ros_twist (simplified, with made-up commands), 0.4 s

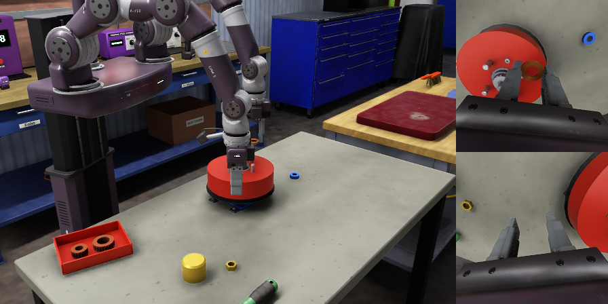R 488 -124 136, -1 0 -100, -41 91 1, 44. L 444 132 171, 1 1 -100, 86 51 1, 34. Base. Camera 869 -1058 668, -36 84 -40, 92 39 -1

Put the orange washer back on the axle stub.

right_twist: {linear: {x: 0.063, y: -0.197, z: -0.095}, angular: {x: 0.00, y: 0.00, z: 0.00}}
right_gripper: {position: 0.044}
left_twist: {linear: {x: -0.025, y: -0.173, z: 0.006}, angular: {x: -0.01, y: -0.01, z: -0.21}}
left_gripper: {position: 0.000}
cmd_vel: {linear: {x: 0.000, y: 0.000}, angular: {z: 0.000}}
